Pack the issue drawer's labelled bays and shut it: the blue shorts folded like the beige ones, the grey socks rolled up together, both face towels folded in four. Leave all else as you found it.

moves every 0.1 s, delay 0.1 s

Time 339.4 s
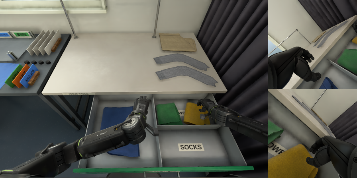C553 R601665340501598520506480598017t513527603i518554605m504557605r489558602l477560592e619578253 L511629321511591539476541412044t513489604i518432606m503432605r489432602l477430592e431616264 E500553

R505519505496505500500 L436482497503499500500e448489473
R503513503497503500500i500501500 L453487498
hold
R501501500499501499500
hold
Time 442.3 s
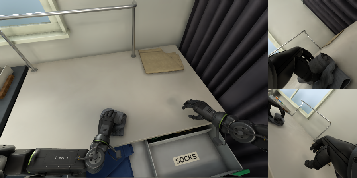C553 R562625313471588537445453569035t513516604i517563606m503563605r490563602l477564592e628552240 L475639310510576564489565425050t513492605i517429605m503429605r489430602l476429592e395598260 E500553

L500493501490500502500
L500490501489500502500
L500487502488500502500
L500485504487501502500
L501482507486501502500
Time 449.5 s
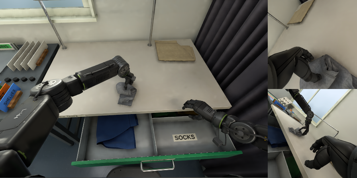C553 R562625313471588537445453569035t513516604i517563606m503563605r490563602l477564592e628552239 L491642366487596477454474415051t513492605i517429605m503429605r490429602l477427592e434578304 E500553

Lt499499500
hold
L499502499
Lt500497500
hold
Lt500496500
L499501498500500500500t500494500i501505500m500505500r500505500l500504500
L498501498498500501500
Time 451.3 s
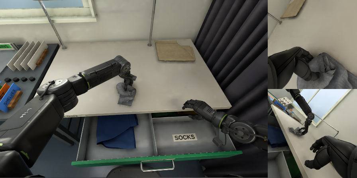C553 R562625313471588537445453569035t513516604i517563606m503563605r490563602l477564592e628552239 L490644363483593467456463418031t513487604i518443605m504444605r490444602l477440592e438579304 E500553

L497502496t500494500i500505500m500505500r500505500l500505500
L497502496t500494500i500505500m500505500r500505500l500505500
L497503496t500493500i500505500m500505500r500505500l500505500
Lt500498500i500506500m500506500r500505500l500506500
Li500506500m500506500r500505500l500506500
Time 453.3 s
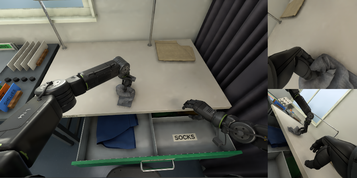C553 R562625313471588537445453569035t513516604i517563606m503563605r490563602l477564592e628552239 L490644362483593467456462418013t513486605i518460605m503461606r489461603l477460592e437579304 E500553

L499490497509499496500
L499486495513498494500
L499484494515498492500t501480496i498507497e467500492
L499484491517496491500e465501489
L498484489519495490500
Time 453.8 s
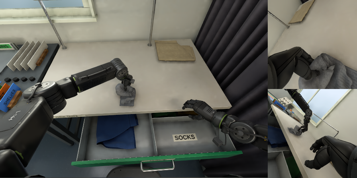C553 R562625313470588537445453569035t513516604i517563606m503563605r490563602l477564592e628552239 L490640361489597480456477413011t514483605i518458605m503460606r489461603l477460592e429579302 E500553

L498487487520494490500i499509496
L498488486521494490500
L498491485520494491500t500482496
L498493484519494492500
L499494484519494492500
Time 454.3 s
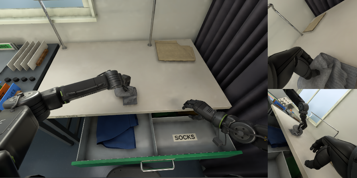C553 R562625313470588537445453569035t513516604i517563606m503563605r490563602l477564592e628552239 L490636357502600508463508408010t514482605i516458605m503460606r489461603l477460592e416583295 E500553

L499495484518493493500
L498497483518493493500
L498498483518493493500
L498500483519493494500
L497502483520493494500
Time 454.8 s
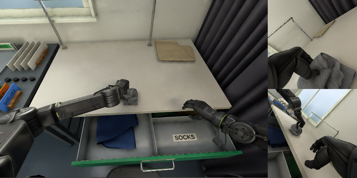C553 R562625313470588537445453569035t513516604i517563606m503563605r490563602l477564592e628552239 L490634352510594533473535410010t514481605i516457605m503460607r489461603l477460592e410592285 E500553

L497504483520493495500e500524473
L497506482521493495500e502523474
L498507482520494496500i501510496e504522475
L498508482519494496500e506521475
L498509482518494497500e508519477
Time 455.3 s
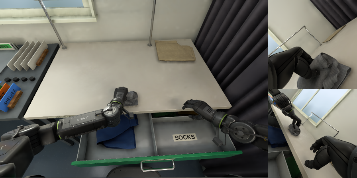C553 R562625313471588537445453569035t513516604i517563606m503563605r490563602l477564592e628552239 L489636346511580559484560421010t514481605i518457606m503460607r489461603l477460592e410601275 E500553

L497510482518494497500
L498510482517495497500
L498510482515495498500
L498508487510497499500
L498505492506498499500
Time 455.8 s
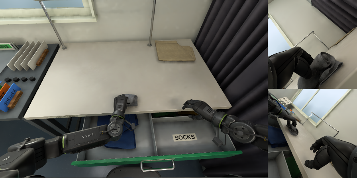C553 R562625313471588537445453569035t513516604i517563606m503563605r490563602l477564592e628552239 L488639340509564576492577436010t514481605i519457606m503459607r489461603l477460592e413609266 E500553

hold
hold
hold
hold
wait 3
L499502495503500500500
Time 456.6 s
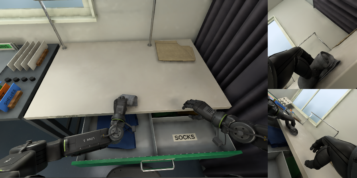C553 R562625313471588537445453569035t513516604i517563606m503563605r490563602l477564592e628552240 L488640339509561578493579439010t514481605i519457606m503459607r489461603l477460592e414610264 E500553

L498504491506500500500
L498505487508500499500
L498505487508500499500
L498504490506500499500e503506491
hold
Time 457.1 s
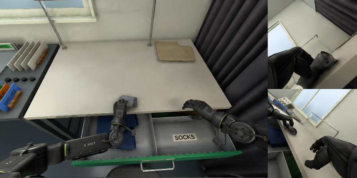C553 R562625313471588537445453569035t513516604i517563606m503563605r490563602l477564592e628552240 L488641335509555583494584446010t514481605i519457606m503459607r489461603l477460592e415611262 E500553

hold
L499501498
hold
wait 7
L499501498498500501500t499486497i498506498m500503498r500497500l498497501
L499501497496500501500t499500500i500489502m499486501r499485502l496486503
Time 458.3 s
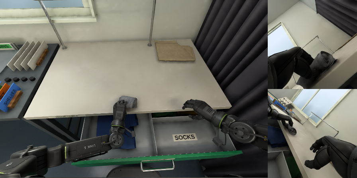C553 R562625313471588537445453569035t513516604i517563606m503563605r490563602l477564592e628552239 L488641334510553584494585447010t514481605i519457606m503459607r489461603l477460592e415612261 E500553

L499501496494500501500t498516501i500474502m500469500r499466501l498467500
L499501497493500501500t499522500i500468500m501469499r499464499l501467497
L499500497493500500500t499524498i498472497m502479497r501476497
L499501498492500501500t499526497i498480496m501487498r502490497
L499502498491500501500t499529496i499491497r502496499l501493497
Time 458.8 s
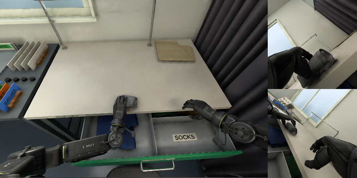C553 R562625313471588537445453569035t513516604i517563606m503563605r490563602l477564592e628552240 L488641334509560580494580441049t513485605i518424607m503424606r488422603l476425592e414611260 E500553

L499502499490500501500t500530495i500498499m500496499
L499502499490500501500t500532494
L499501499489500501500t500533493
L499500500488501502500t500534492l500497499
L499498500488501502500t501534491
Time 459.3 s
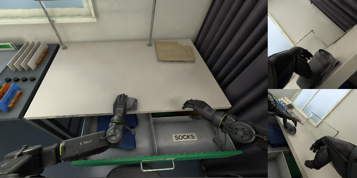C553 R562625313471588537445453569035t513516604i517563606m503563605r490563602l477564592e628552240 L488640333508570571493571430062t512493605i517419605m503419605r490419603l477421590e412611261 E500553

L499497501487501502500t501532490
L498496501486501502500t501528490
L499495502486501502500t501521492
L499491503486501502500t501507496e497491515
L500487504485501501500t500488505e499489518
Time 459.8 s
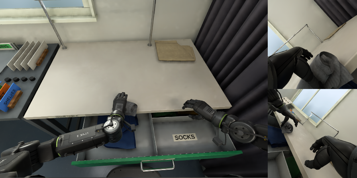C553 R562625313471588537445453569035t513516604i517563606m503563605r490563602l477564592e628552239 L488638333507583556490556418081t513524597i517419605m503419605r490419603l477419589e411608263 E500553

L500486505484501502500t499482506
L501486507483501502500t499484506
L501487508482501502500t499490503
L501490509482501502500t500495501
L501493509482502503500t501497500
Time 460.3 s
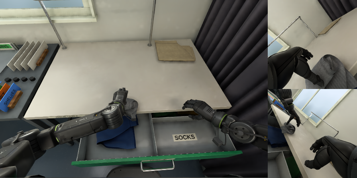C553 R562625313471588537445453569035t513516604i517563606m503563605r490563602l477564592e628552239 L488634336505594534488535407073t512504605i517419605m503419605r490419603l477418589e411604271 E500553

L501495509482502503500t500498500
L501495509482502503500t500499500
L502496509482503503500e509486524
L502497509482503502500e508483525
L501498506487502502500e505485519
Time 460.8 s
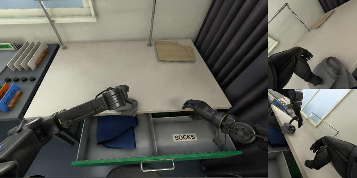C553 R562625313471588537445453569035t513516604i517563606m503563605r490563602l477564592e628552239 L489632339501600509484509402070t513502605i517419605m503419605r490419603l477418589e414600280 E500553

L500498503
hold
hold
hold
hold
hold
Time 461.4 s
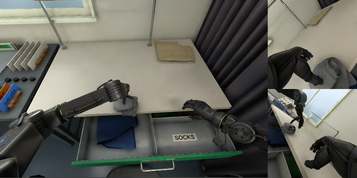C553 R562626313471588537445453569035t513516604i517563606m503563605r490563602l477564592e628552239 L489632340500600500482500402070t513502605i517419605m503419605r490419603l477418589e416596285 E500553

hold
L502502502493501501500t500495500i500505500m500506500r500504500l500504502e504490512
L504505504486502502500t500490500i500510500r500510500e508480523
L506507506482502503500t500496500i500505500m500505500l500504502e511475528
L505508506483502503500t500496500i501505500m500505500r500504500l500504501e512476525
L504509504486502502500i500501500m500501500r500504500l500507501e511482519
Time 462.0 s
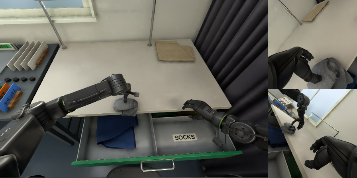C553 R562625313471588537445453569035t513516604i517563606m503563605r490563602l477564592e628552239 L491634341497599486481485403057t513495605i517427605m504425605r490428603l477423591e418591290 E500553

L502511502490501502500t500493500i500503500m500501500l500505500e509488513
L500513500t500501500i500500499r500501500l500500499e506493507
L500516500t500497500i500503500m500502500r500503500l499501498e504496504
L499519500t500501500i500501500r500498500l499495498e502496503
L499520500t500497499i500502500m500501500r500502500l499500498e501495504
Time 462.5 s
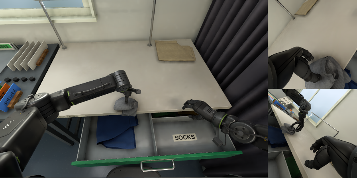C553 R562625313471588537445453569035t513516604i517563606m503563605r490563602l477564592e628552239 L491640342494597474480474406051t513492605i517430605m504427605r490431603l478432593e421586296 E500553

L499514499t500500499i500499500m500502500r500498500l500496499
L499508499l500498500
Lt499500500l500499500
Ll500499500
Lt499499501
Lt500498501l500499500
hold
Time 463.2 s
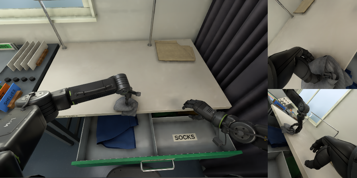C553 R562625313471588537445453569035t513516604i517563606m503563605r490563602l477564592e628552239 L492644342494596474480474406052t513494604i517429605m504430605r490430603l477427591e422585297 E500553

hold
Lt499497500
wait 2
Lt499497500
L498501498500501500500t500496500i500504500m500503500r500503500l500504500
L498501497498501500500t500495500i500505500m500505500r500505500l500506500e500497502
L498501497497500500500i500505500e501494504
L498501496496500501500t500495500i500505500m500505500r500505499l500505500e502492505
L498501496495500501500i500505500m500505500r500506499l500506500e502491505
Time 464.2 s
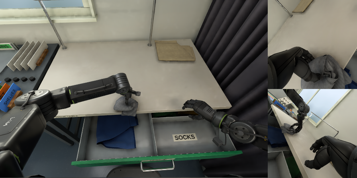C553 R562625313471588537445453569035t513516604i517563606m503563605r490563602l477564592e628552239 L491644341494596472480471406044t513491605i517434605m504434605r490434603l477433592e422584298 E500553

L498501496496500501500t499495500i500505500l500506500e502492505
L498502495496500501500t499495500i500505500m500505500r500504500l500505500e501492505
L498501495t499495500i500505500m500504500r500504500l500505500e500493504
L498502495t500495500i500505500m500504500r500504500l500505500e499494503
L498502495t500495500i500505500m500505500r500504500l500505500e498496501
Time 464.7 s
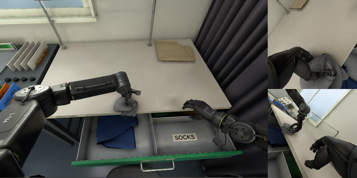C553 R562625313471588537445453569035t513516604i517563606m503563605r490563602l477564592e628552239 L491644340493594466480466408032t513486605i517442605m504441605r490441602l477441592e422580300 E500553

L498503494t500494500i500505500r500504500l500505500
L498503494i500505500m500505500r500504500l500505500
L498503495t500494500i500506500m500505500r500504500l500505500
L498503496t500493500i500506500m500505500r500504500l500505500
Lt500497500i500507500m500505500r500504500l500505500
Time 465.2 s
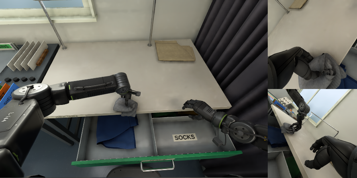C553 R562625313471588537445453569035t513516604i517563606m503563605r490563602l477564592e628552239 L491644339493594466480466408024t513484605i517448606m504447605r490447602l477449592e421579300 E500553

Li500507499m500506499r500504500l500505500
Li500508499m500506499r500504500l500505500
Li500508499m500506500r500504500l500505500
Li500507499m500505500r500504500l500505500
Li500507498m500506500r500504500l500504500
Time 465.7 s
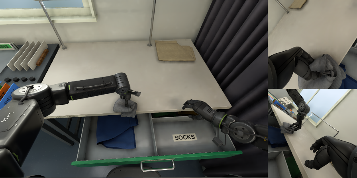C553 R562625313471588537445453569035t513516604i517563606m503563605r490563602l477564592e628552239 L491644338493594466480465408020t513487605i518456606m504454606r490453602l477457592e421579300 E500553

Lm500507499r500505500
Lm500507499r500505500
Lt500485498m500502498r500505500
Lt501479497i499506498m500502498
Lt501476496i499508497m500503498
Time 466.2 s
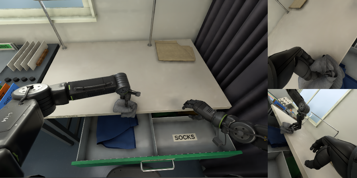C553 R562625313471588537445453569035t513516604i517563606m503563605r490563602l477564592e628552239 L491644338493594466480465408015t513487605i518460605m503459606r490460602l477460592e421579300 E500553

hold
Lt501478495
Lt501478495i498508497m501505498
hold
L499501499t501478495
L499497501502500499500
L499493504504500499500
L500492508504500499500
L501492512504500499500
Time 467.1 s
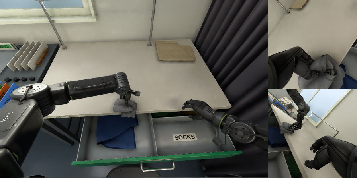C553 R562625313471588537445453569035t513516604i517563606m503563605r490563602l477564592e628552239 L490643339493594467480467408011t513483605i518460605m504459606r490461603l477460592e421579300 E500553

L502494518504500499500
L504496525504500499500
L505497533
L508498540503500499500
L509498546503500500500
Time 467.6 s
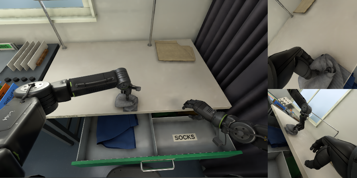C553 R562625313471588537445453569035t513516604i517563606m503563605r490563602l477564592e628552239 L492641348494596472480471406011t513482605i518459605m504459606r490461602l477460592e424578302 E500553

L510498547503500499500
L507498534
hold
L500499505502500500500
hold
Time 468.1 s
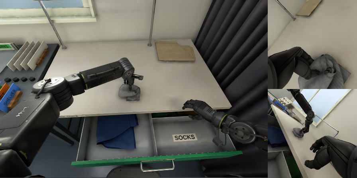C553 R562625313471588537446453569035t513516604i517563606m503563605r490563602l477564592e628552239 L495641363495596474479473406011t513482605i518459605m504459606r490461602l477460592e436577305 E500553

hold
hold
hold
hold
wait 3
L499495497506499499500e491497500
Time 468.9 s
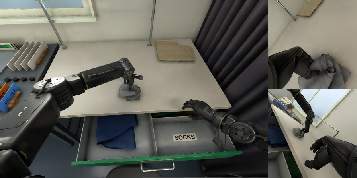C553 R562625313471588537445453569035t513516604i517563606m503563605r490563602l477564592e628552239 L495641364494597475479474406011t513482605i518459605m504459606r490461602l477460592e436577305 E500553

L499490495513499497500
L499487492518498496500
L499487489519498496500
L500489488519497496500
L500491487519497496500
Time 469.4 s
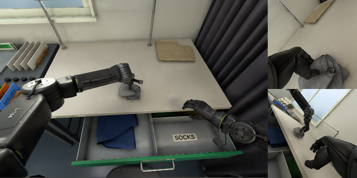C553 R562625313470588537445453569035t513516604i517563606m503563605r490563602l477564592e628552239 L495637362498600494481494402010t513482605i518459605m504459606r490461603l477460592e428576303 E500553

L501493486519497496500
L500495484519496497500
L500495483519495497500e491513489
L501496482519495497500
L501498482519495497500
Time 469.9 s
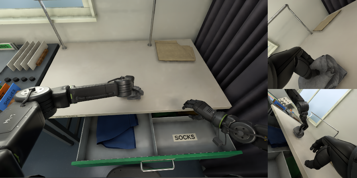C553 R562625313471588537445453569035t513516604i517563606m503563605r490563602l477564592e628552239 L496634357502598521487521403010t513481605i518458605m504459606r490461603l477460592e422581299 E500553

L501500482519495498500
L501502482519495498500
L501503482520495498500
L502505482520495498500
L502507482521496499500e508529480
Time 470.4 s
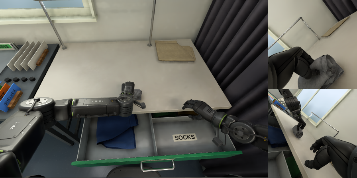C553 R562626313471588537445453569035t513516604i517563606m503563605r490563602l477564592e628552239 L497634351503588547494547412010t513481605i518458605m504459606r490461603l477460592e421589294 E500553

L502509481520496499500e509532476
L501509481519496500500e509533473
L501510481517496500500e510533471
L501511481516497500500e510532469
L501512481516497500500e511529468
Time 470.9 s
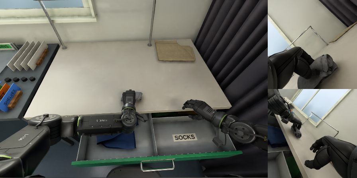C553 R562625313471588537445453569035t513516604i517563606m503563605r490563602l477564592e628552239 L497637345501573568499568427010t513481605i518458605m504459606r490461603l477460592e424601284 E500553

L501512482514498500500e511525470
L501509487510498500500e509517478
L500506492
hold
hold
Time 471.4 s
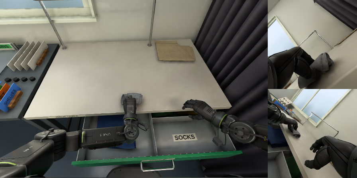C553 R562625313471588537445453569035t513516604i517563606m503563605r490563602l477564592e628552240 L498640340499562579501579438010t513481605i518458605m504459606r490461603l477460592e427610274 E500553

hold
hold
L499501498499501500500t500485497i499506498m500501499r499497501l499497501
L500501496497501500500t499500501i501487503m499484502r498482503l495485503e498503494
L500501495496502500500t499518501i500470503m499465501r498468502l497467500e497504491
L500501494495501500500t500525499i500462499m500465499r499462498l502464496e497505490
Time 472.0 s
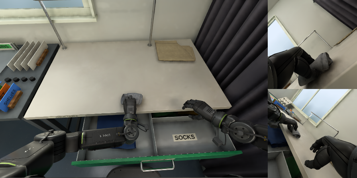C553 R562625313471588537445453569035t513516604i517563606m503563605r490563602l477564592e628552239 L498641339499563577500577437019t513481606i518451607m503449608r488450605l473450594e427610273 E500553

L500500495494502500500t500522498i498469496m501476497r501474497e496504491
L499501495493502500500t500520497i499484496m501488497r502487497l503488496e496504492
L499501497492502500500t500522496i500492497r502495499l501494497e496502494
L499501498492502500500t500524495
L499501499491501500500t500525494
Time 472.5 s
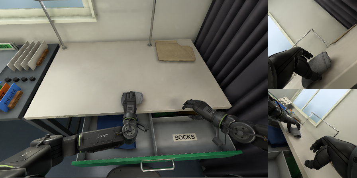C553 R562625313471588537445453569035t513516604i517563606m503563605r490563602l477564592e628552240 L498640338501570571499571430062t513492606i517418606m504417605r489417602l477418589e425612270 E500553

L499500499491501500500t500526493
L499498500490502501500t500526493
L499496500489502501500t500525493
L499495500488502501500t500522492
L499494500487502501500t500517493
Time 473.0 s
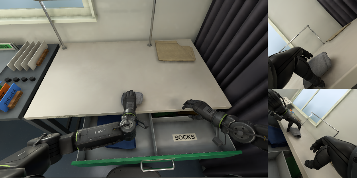C553 R562625313471588537445453569035t513516604i517563606m503563605r490563602l477564592e628552240 L499639337503579561497561421080t513510603i517418606m504416605r490416602l477419589e424611271 E500553

L499491502487502501500t500509496
L499488503486502501500t500489504
L499487505485502501500t500484506e499489517
L500487507484502501500t499487504
L500488508484502501500
